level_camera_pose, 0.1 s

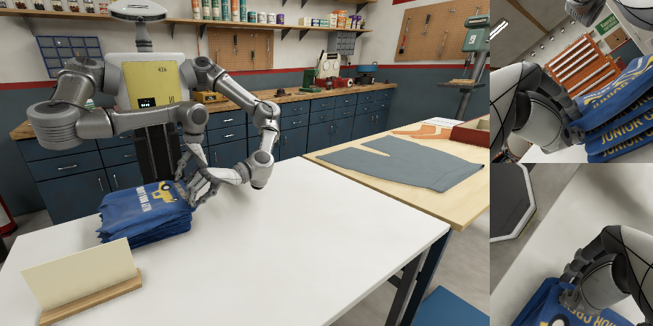R -231 368 692, -62 71 -34, 62 71 34, 7, tips 17 39 135, 25 62 136, 6 62 136, -11 62 131. L -159 368 562, -62 71 -34, 62 71 35, 7, tips 17 -38 135, 24 -62 135, 7 -62 135, -11 -61 131. Base. Camera 450, -1 41 91, 100 3 0
R442592423438571466562571534007t500500500i500500500m500500500r500500500 L460592390438571466562571535007t500500500i500500500m500500500r500500500 B500500500

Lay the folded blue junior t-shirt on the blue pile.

R442592423438571466562571534012t500498500i500502500m500502499r500502500 L460592390438571466562571535013t499503500i500497500m500498499r500496500
